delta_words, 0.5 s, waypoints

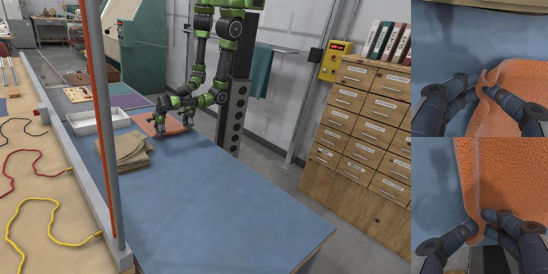R -55 702 1424, 0 100 0, -61 0 79, 0, tips 0 -7 146, 12 11 146, -12 10 146. L -223 702 1292, 2 100 -2, -61 3 79, 1, tips 0 13 145, 12 -5 147, -12 -6 147. Base. Camera 737, 4 47 88, 100 -8 0

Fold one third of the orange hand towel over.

R left 13 up 35 away 19 tipnear 4 tipright 3t500524485i500481491m500481491 L left 14 up 35 away 19 tipnear 4 tipright 3 close 1t500477488i500519490m500519490 B500500500
